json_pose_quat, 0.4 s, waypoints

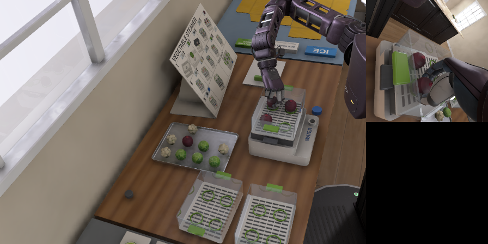R 352 -73 134, 16 7 -98, -38 92 0, 33, tips 13 16 104, 21 61 105, 5 62 105, -9 36 47, -18 35 43. Base. Camera 539 998 1057, 9 -73 -67, -99 -1 -13
{"arm": {"position": [0.352, -0.073, 0.134], "rotation": [0.085, -0.195, 0.977, 0.019], "gripper": 0.033, "thumb": [0.013, 0.016, 0.104], "index": [0.021, 0.061, 0.105], "middle": [0.005, 0.062, 0.105], "ring": [-0.009, 0.036, 0.047], "little": [-0.018, 0.035, 0.043]}, "base": [0.000, 0.000, 0.000]}

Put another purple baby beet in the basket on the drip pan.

{"arm": {"position": [0.353, -0.073, 0.130], "rotation": [0.086, -0.194, 0.977, 0.019], "gripper": 0.018, "thumb": [0.013, 0.025, 0.103], "index": [0.020, 0.057, 0.104], "middle": [0.005, 0.058, 0.104], "little": [-0.018, 0.035, 0.042]}}
